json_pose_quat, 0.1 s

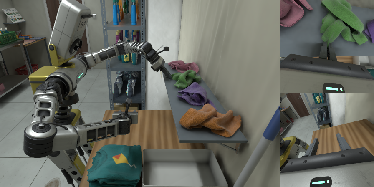R 373 -135 1053, 0 95 -31, 100 0 0, 60. L 601 78 1166, 66 -12 -74, -17 -98 0, 4. Base. Camera 462 -931 1559, -3 89 -45, 100 3 -1
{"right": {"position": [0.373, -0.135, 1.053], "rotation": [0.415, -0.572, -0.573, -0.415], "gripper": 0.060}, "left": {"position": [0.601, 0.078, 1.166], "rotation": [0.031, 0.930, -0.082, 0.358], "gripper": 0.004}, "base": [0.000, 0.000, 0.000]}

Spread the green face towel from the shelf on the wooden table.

{"left": {"position": [0.601, 0.079, 1.176], "gripper": 0.003}}
